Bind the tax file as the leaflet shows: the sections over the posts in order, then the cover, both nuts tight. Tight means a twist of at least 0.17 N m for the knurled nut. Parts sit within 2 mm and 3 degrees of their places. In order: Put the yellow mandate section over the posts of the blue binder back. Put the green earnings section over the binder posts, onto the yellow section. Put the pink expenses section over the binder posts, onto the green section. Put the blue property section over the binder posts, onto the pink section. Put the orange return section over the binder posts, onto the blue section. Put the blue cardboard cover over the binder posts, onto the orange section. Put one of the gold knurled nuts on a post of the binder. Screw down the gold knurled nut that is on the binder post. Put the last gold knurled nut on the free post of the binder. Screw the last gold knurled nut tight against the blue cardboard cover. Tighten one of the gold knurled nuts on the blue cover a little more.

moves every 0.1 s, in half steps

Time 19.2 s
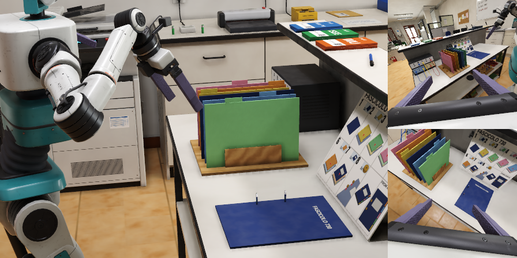C519 R492626652545585526554497416128e437608575 L402619806587532462459503409128e304642787

hold
B500500496
B500500487
B501500474
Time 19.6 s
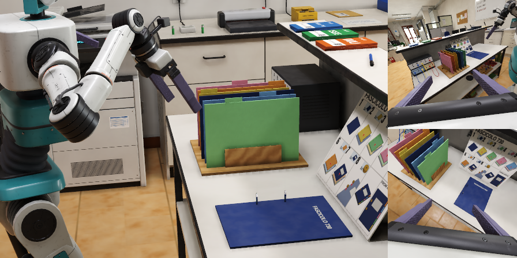C519 R491626648546585525551497414128e435608574 L405619806586532459456503410128e305642788

R499500498 L502500499 B501500461
B501500449
R499500498 B502500440
B502500434
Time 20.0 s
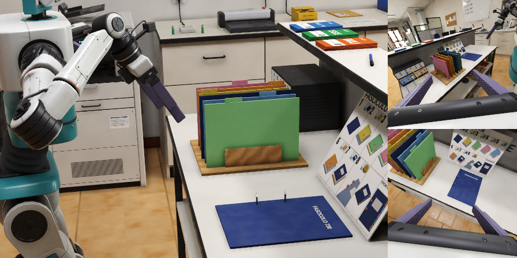C519 R482626630549585517537497407128e417608567 L424619799578532446442503419128e321642798

L502500499 B502500429
B502500426
B502500427
B502500430
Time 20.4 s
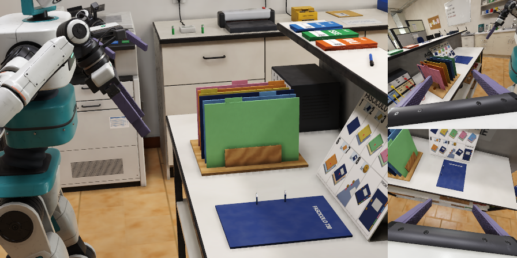C519 R466626607552585506515498401128e388608561 L447619786563532429425503434128e346642807

B502500435
B502500442
B501500451
B501499462
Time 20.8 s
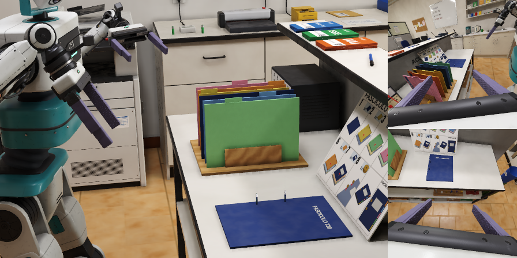C519 R450626593552585497498498400128e364608561 L461619772550532420415503448128e367642811

L499500503 B501499475
B500500489
R503500501 L499500503
hold
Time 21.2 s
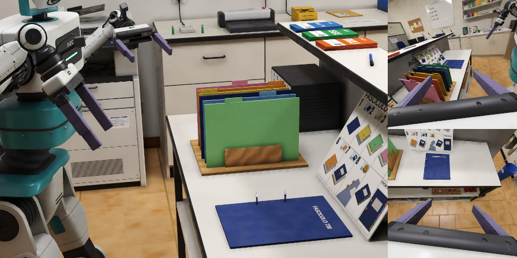C519 R447626591552585495495497400128e358608561 L464619770548532418413503450128e373642811

hold
hold
hold
hold
R503500501503498497500 L512500498497498503500
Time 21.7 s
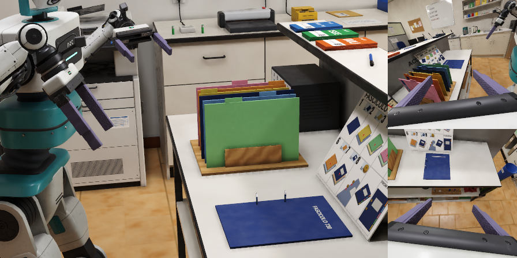C519 R447626591552585495495497400128e358608561 L464619770548532418413503450128e372642811

R508502504506498494460 L527502493494496506460
R513504508510496491460 L549502488491494511460
R519504513514492485460 L571502485487490517460
R522506516519490481500 L591504481482486521500
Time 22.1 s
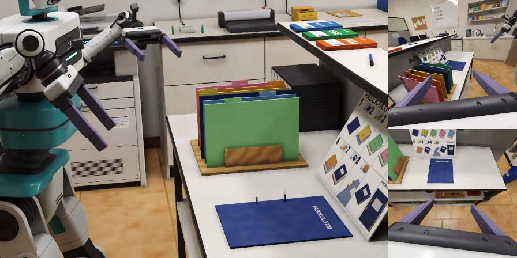C519 R450626593558581503499505400107e354613563 L474619767549530418416491447128e378639815

R525506517522488478460 L603504479480484523500
R527506518523488475460 L609504479478484524460e561454539
R528504522523488475460 L608504477478482524460e564448536
R533502531522488476460 L608504477478482524460e569444530
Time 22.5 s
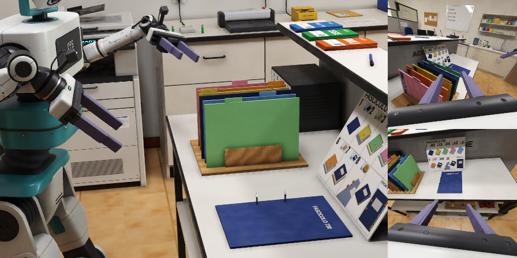C519 R456628597570568523510522403080e347623570 L497620762552527419426467441048e392629824

R538500538517490475460 L604502478478484524476e571438525
R536500539512492479466 L585504483485486518500e559442519
R531500536508492485500 L563504488492488513500e544448513
R526500536506494487500 L553502487491490511500e539442510
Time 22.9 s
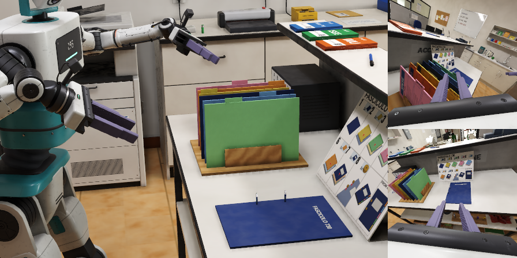C519 R464628606577554534521529407031e346627572 L516621758556525421438450440024e406616828

R528498535506494487500 L551500488493490511500
R525498530504494488500 L545502489497492509500
R521498525505496490500 L535502491502492506500
R518500523503496491500 L530502490504492505500
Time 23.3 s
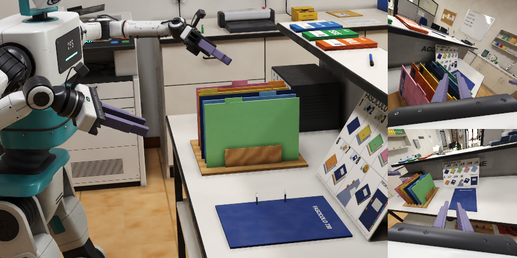C519 R469628612580546539527531409024e348627571 L525622756558527424445444438024e414606829

R516500524503496491500 L530502488504494505500
R518498522504496492500 L530502488504496505500
R518498522504496492500e510490491 L527504487504496505500e530530484
R521500527505496490500 L532504483504494507500e536528482
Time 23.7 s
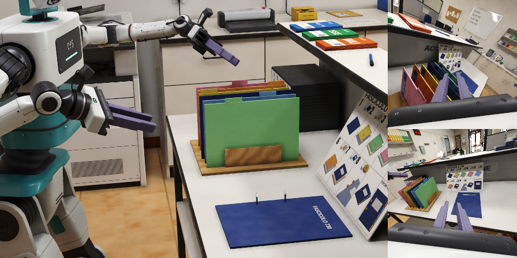C519 R473627618581539543532531411024e350626570 L532622753560532427449444434024e421612826

R532500540506494485500 L548506472511492509500e558520472
R544496551509492482500 L562506465520490510500e577516460
R543496555507492483500 L563506467522488510500
R537494555504492486500 L553510476522486510500
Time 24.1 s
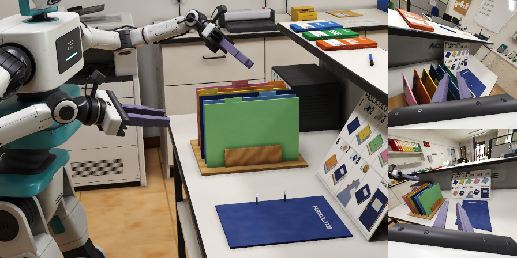C519 R482627628583527549540532414024e358622565 L544624746562545435458449425024e436616818

R531490555501494489500e565462472 L547510482520484508500
R525490551498496494500e563476479 L539510489519484506500
R518488542494496502500e558498489 L525510498516486503500
R514486535491498505500 L516510505513488502500
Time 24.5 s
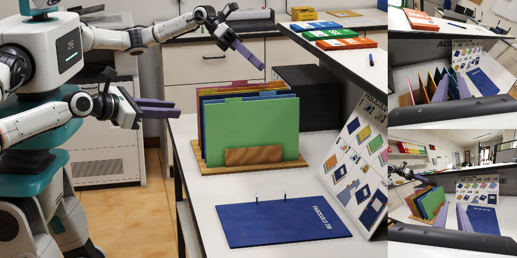C519 R487625639582525552545529415024e372618560 L552626744565557450470459414024e446614811

R513486538491500505500e561546512 L515510506513488502500
R512486542490500508500e578568525 L517512507513486502500
R512484549485500511500e607570536 L518514509515484501500
R512480555483498512500e628546544 L518518515517482501500
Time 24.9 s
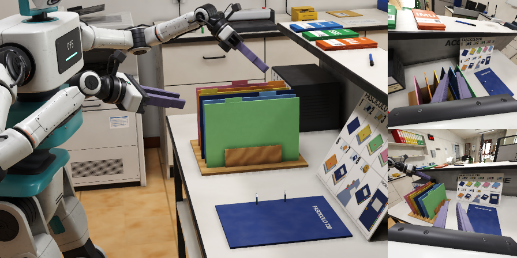C519 R490622648580535549543524413024e390630566 L556629745569562463480468407024e450613808

R514476561482498514500 L518516517520482502500
R514474563478500518500 L519518519521480501500
R516470566477502518500 L521520520523476501500
R516468573474500517500 L522522522526474502500
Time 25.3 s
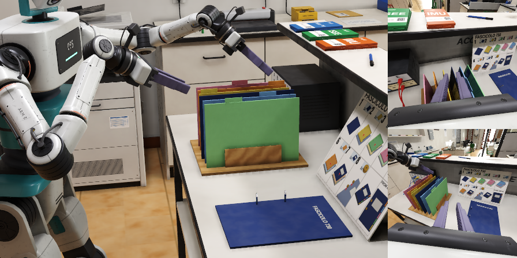C519 R493616663575551542541515410024e423629579 L560633750572567485495483401024e455612803

R515468571474500517500 L520518521524476503500
R511474558480500515500 L514514516520480502500
R507480542485500511500 L510508511515486499500
R504488524492500507500e529462530 L506506506508492499500
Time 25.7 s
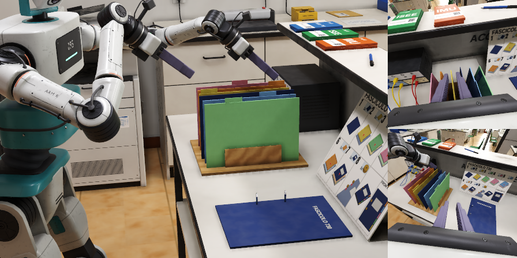C519 R496611676568566533540504408024e445615596 L564636753572569507511498401024e460612796

R501494510e509476508 L503502503504496501500
R501498502500500500500e501490497
hold
L500500500
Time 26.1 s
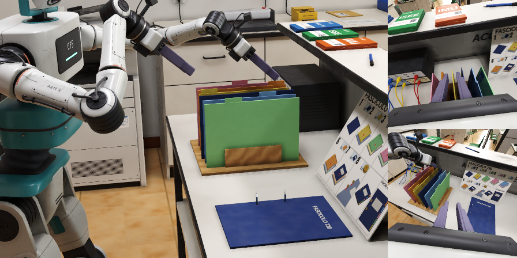C519 R496610677567567532540504408024e447611597 L564636754572569509512501401024e461611794

hold
hold
L504506501
L509514501
L515526501
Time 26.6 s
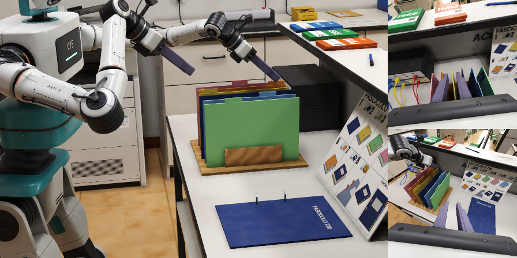C519 R496610677567567532540504408024e447612597 L565638754572569509512500401024e461612794

L522536503
L527546504
L528550503
L525544505
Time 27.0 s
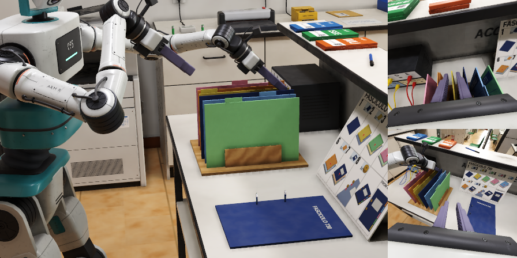C519 R496610677567567532540504408024e447612597 L571649755572569509512500401024e462615791

L520534504
L511522503
L506510500
hold
